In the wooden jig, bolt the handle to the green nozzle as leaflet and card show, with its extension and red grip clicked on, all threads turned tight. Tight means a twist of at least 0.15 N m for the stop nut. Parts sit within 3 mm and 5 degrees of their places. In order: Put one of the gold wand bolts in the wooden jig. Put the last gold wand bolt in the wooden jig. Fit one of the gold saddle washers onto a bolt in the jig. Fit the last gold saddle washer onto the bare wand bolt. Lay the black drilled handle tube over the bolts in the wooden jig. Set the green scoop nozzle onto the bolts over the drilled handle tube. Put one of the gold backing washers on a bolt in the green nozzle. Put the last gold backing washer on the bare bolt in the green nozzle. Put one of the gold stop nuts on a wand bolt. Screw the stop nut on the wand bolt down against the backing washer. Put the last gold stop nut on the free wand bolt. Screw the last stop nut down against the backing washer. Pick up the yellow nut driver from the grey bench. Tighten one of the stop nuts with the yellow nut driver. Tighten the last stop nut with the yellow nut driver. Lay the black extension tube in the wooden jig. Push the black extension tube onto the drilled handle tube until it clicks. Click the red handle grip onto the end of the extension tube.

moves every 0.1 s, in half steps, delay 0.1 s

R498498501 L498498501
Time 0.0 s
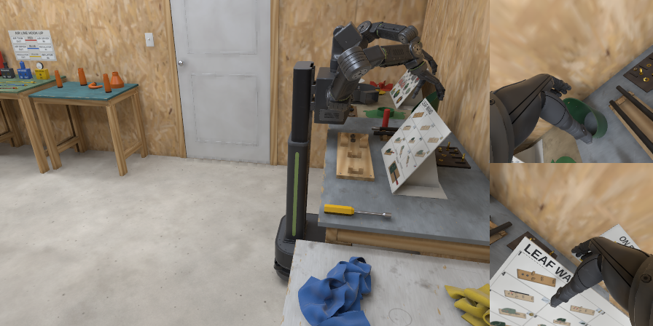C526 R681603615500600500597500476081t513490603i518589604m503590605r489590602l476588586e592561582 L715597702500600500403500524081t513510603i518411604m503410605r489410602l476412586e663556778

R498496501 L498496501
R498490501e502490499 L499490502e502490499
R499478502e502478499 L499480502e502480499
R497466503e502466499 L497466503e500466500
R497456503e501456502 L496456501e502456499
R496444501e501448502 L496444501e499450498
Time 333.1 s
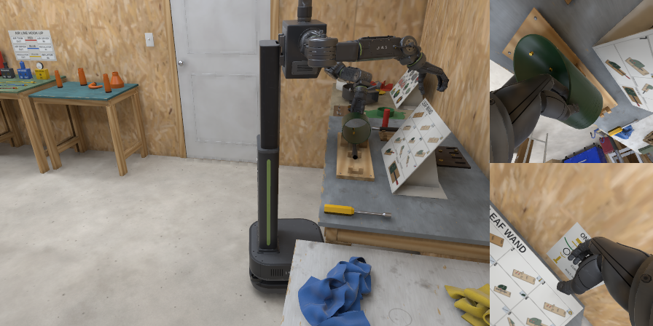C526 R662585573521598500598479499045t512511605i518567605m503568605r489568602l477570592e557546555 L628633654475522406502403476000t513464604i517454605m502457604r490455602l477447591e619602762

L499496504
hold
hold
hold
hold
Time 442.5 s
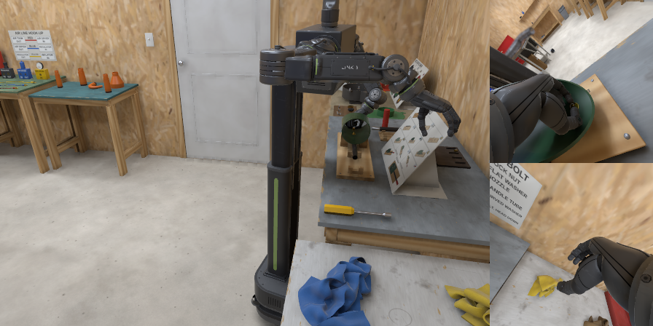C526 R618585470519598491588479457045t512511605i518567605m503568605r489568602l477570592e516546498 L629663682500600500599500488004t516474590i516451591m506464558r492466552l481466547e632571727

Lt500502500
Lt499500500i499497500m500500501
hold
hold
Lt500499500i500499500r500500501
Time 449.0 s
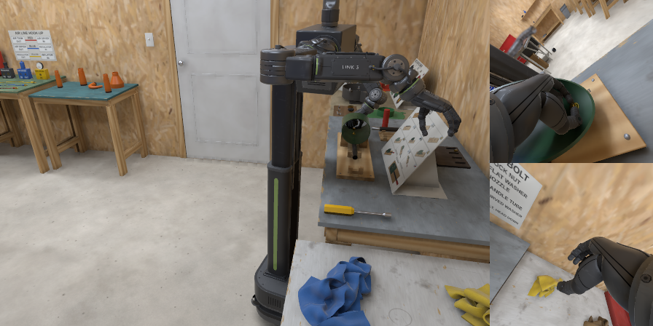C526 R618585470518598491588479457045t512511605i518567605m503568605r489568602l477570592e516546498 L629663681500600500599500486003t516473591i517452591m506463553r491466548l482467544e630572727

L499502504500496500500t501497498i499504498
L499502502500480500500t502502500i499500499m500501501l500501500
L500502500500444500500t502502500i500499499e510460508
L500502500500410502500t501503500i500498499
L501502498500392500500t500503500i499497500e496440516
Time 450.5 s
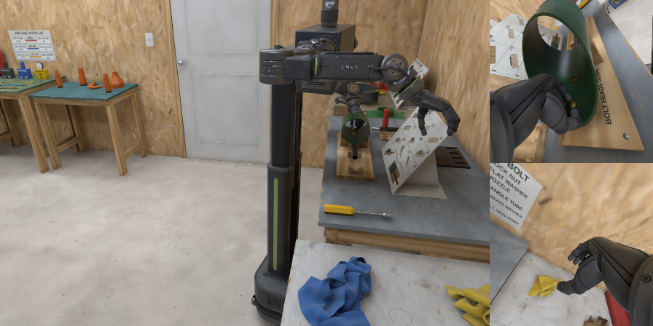C526 R618585470519598491588479457045t512511605i518567605m503568605r489568602l477570592e516546498 L631663682500600499473500596006t515475590i515447592m506464562r491466554l482467550e563589713

L500502500502492500500t500497500i500503500
L502502501500514500500t500503500i500501500
L502504500500554500500t501497497i501505497m500500499r500500499l500500499
L500502500500596500500t501498498i501504498r500499498
L500502500500626500500m500500498e634468607
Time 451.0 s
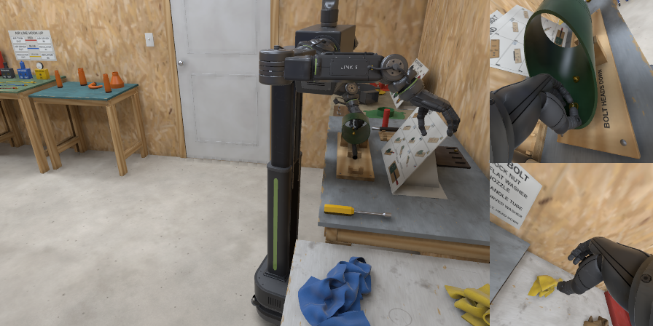C526 R618585470519598491588479457045t512511605i518567605m503568605r489568602l477570592e516546498 L630663682500600500479500598003t515473590i515451591m506464561r491467555l482467549e559592707

L500500500500638500500t501496499i501504499l500500499e669446617
L498500500500640502500t500495499r500500499e695428606
L496502501499642502500t500494498i501505498m500500499r500500498l501500499e714422581
L496502501499642502500t500493498i501506498m500499498l501500499e730416548
L496502499499642502500t500492497l501499498e740418510
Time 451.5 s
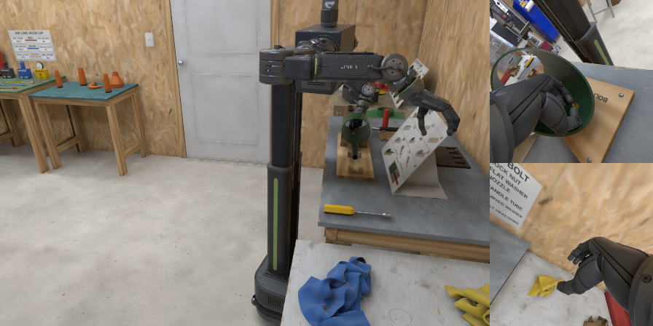C526 R618585470519598491588479457045t512511605i518567605m503568605r489568602l477570592e516546498 L630663681501600500572499569003t515474590i516452591m506464559r492466553l482467548e593582729

L497502503500642502500t500491497i500507498r500500499e705444480
L496500507500632502500t500493497i500505498l500500499e640482467
L498498509500586500500t500497499i500501499l500501501e574498473
L500498506500536500500t500501500i501499500r500500501e534496487
L499498504500504500500t500502500i501498500
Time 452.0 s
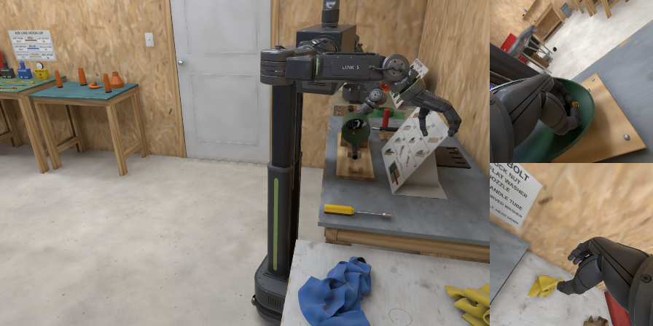C526 R618585470518598491588479457045t512511605i518567605m503568605r489568602l477570592e516546498 L630663681500600500599500488004t515474590i516452591m506463558r492466551l482467547e630572727

Lt500503500
Lt500503500i500498500
hold
hold
Lt500503500i500499500
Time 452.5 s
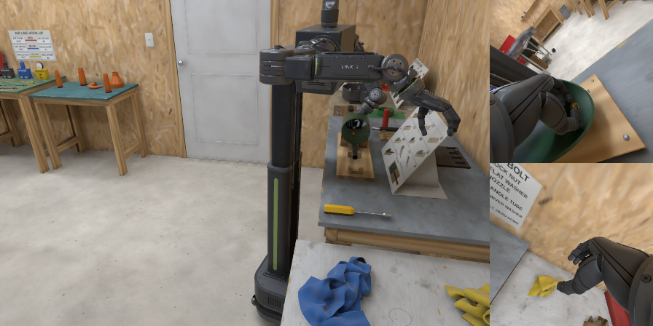C526 R618585470519598491588479457045t512511605i518567605m503568605r489568602l477570592e516546498 L629663682500600500599500489007t515476590i516450591m506463558r492466552l482467548e632570727

Li500499500
Le488512501
Li500498500e480516503
L499502502500480500500e473508509
L499502502500442500500
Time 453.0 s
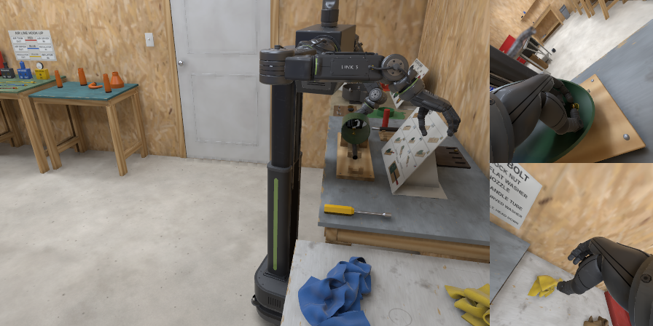C526 R618585470519598491588479457045t512511605i518567605m503568605r489568602l477570592e516546498 L630663682500600500599500489008t515477589i516449590m506463558r492466552l482467548e631571727

L500504502500408500500t499501501i498496501m499501504r500500503l500500503e501442514
L501504498500390500500i498498501e456464523
L504502499500386500500t500496499i499502499m500500502r500500501l500500501e378512530
L503500503500382500500t501492498i501508497m500500498r500500498l501500498e299562521
L500498508500372500500t501491497i502509496e255586493
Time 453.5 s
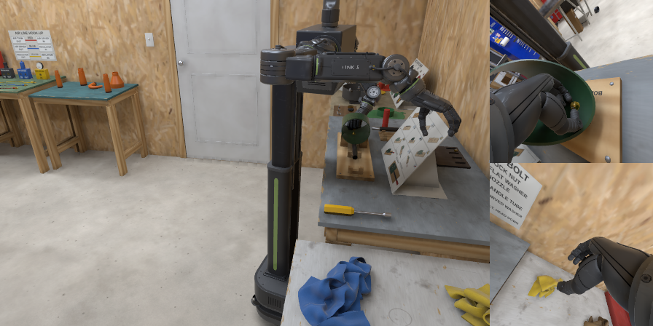C526 R619585470518598491588479457045t512511605i518567605m503568605r489568602l477570592e516546498 L630663681500600500584500554007t514476590i515448590m505464561r492466555l482467550e623567731

L498500507502360500500t500501501i499496502m500500502r500500501l500500501e262578462
L498502507502352500500t500502502i499494503m500500502e274570429
L500502506500350500500t501503502i499493503e276582379
L501502504500350500500i499497500m500500501r500500501e289594330
L499502502500368500500t500496500i500506500
